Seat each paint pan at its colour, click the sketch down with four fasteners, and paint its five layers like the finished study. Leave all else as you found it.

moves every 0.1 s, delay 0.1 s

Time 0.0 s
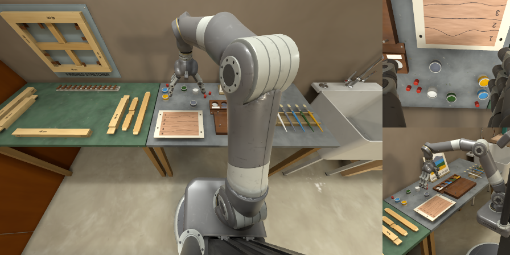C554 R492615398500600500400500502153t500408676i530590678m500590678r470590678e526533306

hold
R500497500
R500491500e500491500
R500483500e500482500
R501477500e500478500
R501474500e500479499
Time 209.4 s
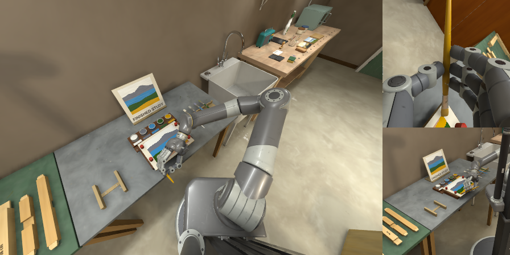C554 R467664302459538417424436509005t500486675i530513677m500514678r470515678e581591346

R523502521
R531501528
R535501531i500480491r500471486
R535501533
R535501533
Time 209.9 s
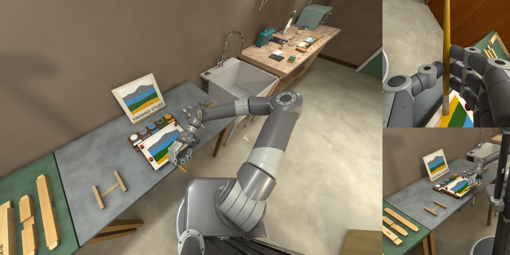C554 R481664315458538418424435509005t500486675i530512677m500514678r470515678e590591340

R535501533
R535501532
R536501532
R536501531
R534501529
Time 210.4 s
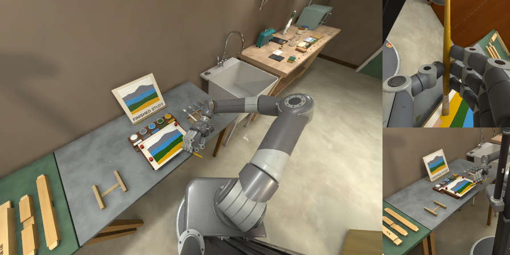C554 R500664332458538418424435509005t500486675i530512677m500514678r470515678e596590335

R526501523
R517500515
R508495507
R501491501
R499492499
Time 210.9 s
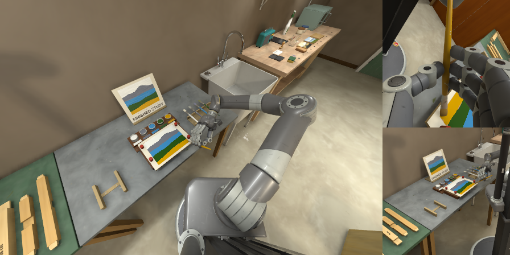C554 R510663340458538418424436509005t500485675i530513678m500514678r470514678e598590334

hold
hold
hold
R499487501e501496497
R500477506501500500500i500478489r500473486
R507483524508497498500
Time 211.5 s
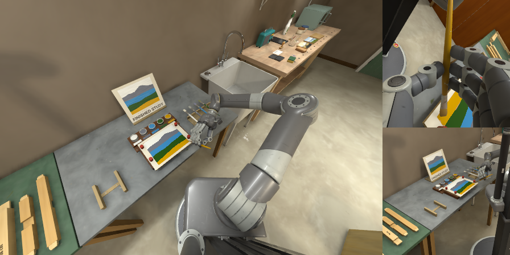C554 R509659340458538417424436510005t500485675i530513678m500514678r470514678e598587333

R514496544514495497500
R517504555517494497500
R519507556518494496500
R519508555518494496500
R519509555517495496500
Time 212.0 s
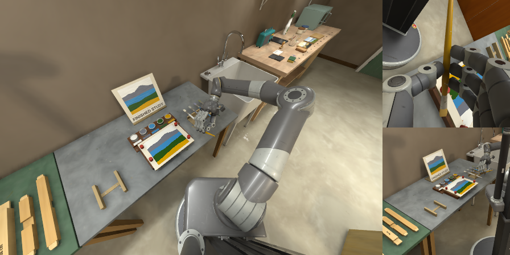C554 R517657363467559426421440488005t500485675i530513678m500514678r470513678e590581336

R520509556518495496500e484501511
R520508555518494496500e485502510
R520509555518494496500e484503510
R519510556518495495500e484504510
R520510556518495495500e485505509
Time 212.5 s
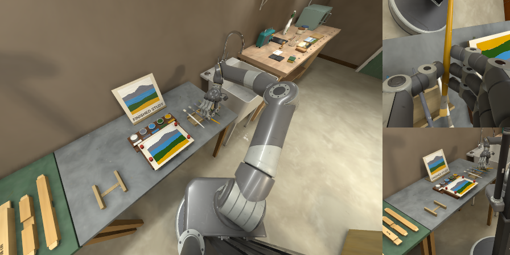C554 R528662394478581446420453463005t500485675i530513678m500514678r470513678e580582342

R520509555519494496500e487506509
R520509555519494496500e490509508
R520510555519494496500
R520512554519494496500
R518513551518495496500
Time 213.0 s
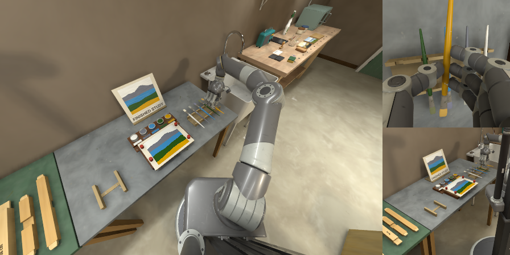C554 R539667424488596474422475443005t500485675i530513678m500514678r470513678e573587348

R514519540514496496500
R509523527510497497500
R505524514
R503519506
R501512502
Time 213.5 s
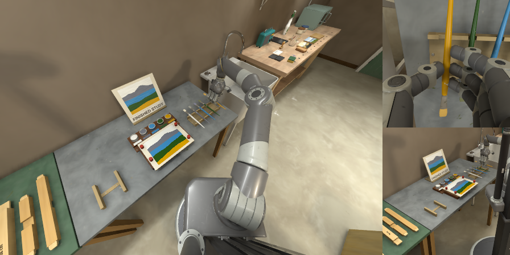C554 R545677443494600493425491434005t500485675i530513678m500514678r470513678e569594352

Rt500537478i500477489
hold
hold
R500507500e505507499
R500513500e504509500
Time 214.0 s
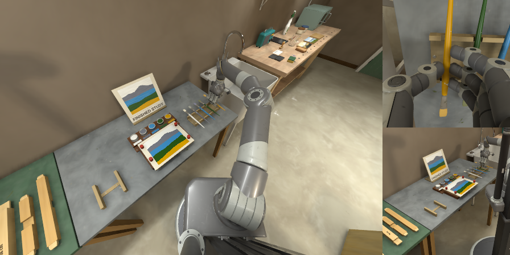C554 R545680444494600494425492434005t500485675i530513678m500514678r470513678e569596352

R500515500
R500511500t500529485i500483492m500481491r500479490
R500506500t500510496i500494498m500493498r500493497
Rt500499500i500501500m500501500r500501500
Rt500498500i500502500m500502500r500502500
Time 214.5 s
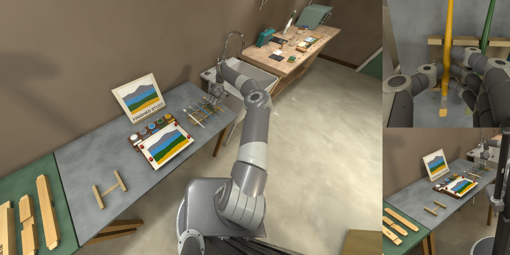C554 R545685444495600494425492434006t500485675i530514678m500514678r470514678e570599353

Rt500498500i500503500m500503500r500503500
Rt500497500i500504500m500504500r500504500
Rt500494500i500507500m500506500r500506500
Ri500507500
Ri500506500m500503500r500503500
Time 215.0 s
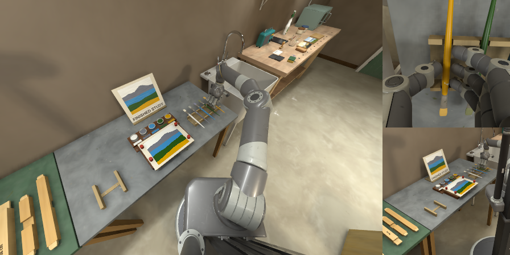C554 R545686444495600494425492434016t500480676i530518678m500519678r470519678e570599353

Ri500504500
R500498500
R500492500
R500484499t500495500i500503500m500505500r500505500
R501470497t500487500i500510500m500513500r500513500
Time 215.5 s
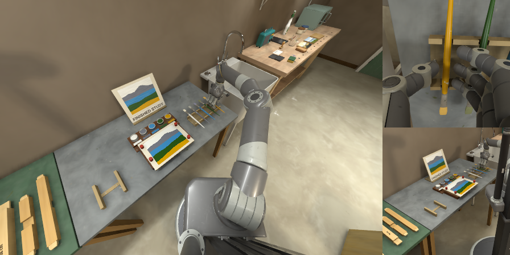C554 R545684444495600494425492434022t500476676i530525678m500522678r470522678e570599352

R503458492t500482500i500516500m500518500r500518500
R508457480t500485500i500513500e519468481
R514463469e531467473
R518471462500500501500
R517479461
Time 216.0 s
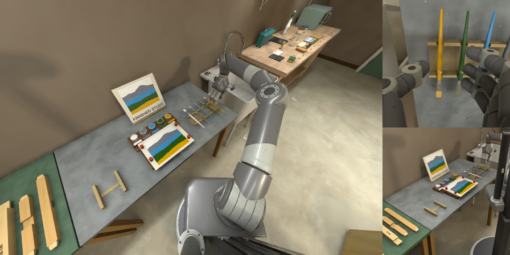C554 R549665436495600495425493434057t500459676i530539678m500539678r470539678e578584344

R512487469
R507492481
R503497492
hold
hold
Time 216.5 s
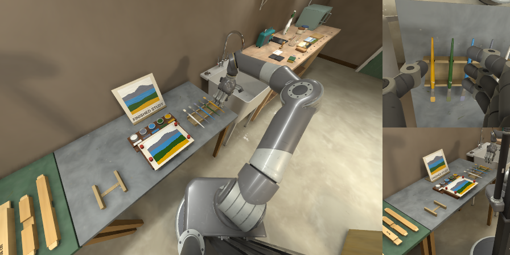C554 R554658422494600495425492434060t500458676i530540678m500540678r470540678e588573332

R500500500
hold
hold
hold
hold
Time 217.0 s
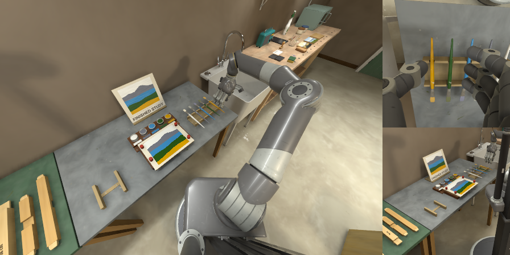C554 R554658422494600495425492434060t500458676i530540678m500540678r470540678e588573332

hold
hold
hold
hold
hold
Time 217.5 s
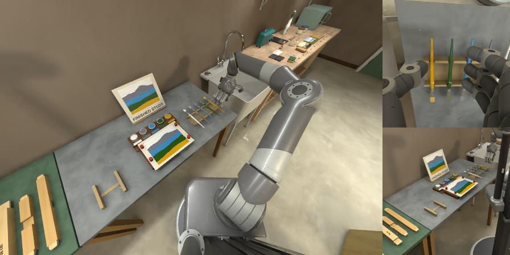C554 R554658422494600495425492434060t500458676i530540678m500540678r470540678e588573332

done
